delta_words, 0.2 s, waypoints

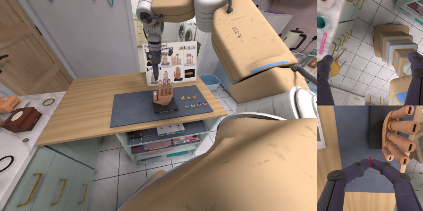R -15 331 510, 1 100 0, 19 0 -98, 0, tips 0 -6 145, 0 7 146. L -412 200 -55, 0 100 0, 76 0 65, 126, tips 0 75 146, 0 -74 147. Base. Head -40 48. Camera 536, 0 74 67, 100 0 0

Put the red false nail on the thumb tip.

R left 24 down 4 near 38 tipaway 0t500510494i500484491 L right 0 tipaway 0 B500500500
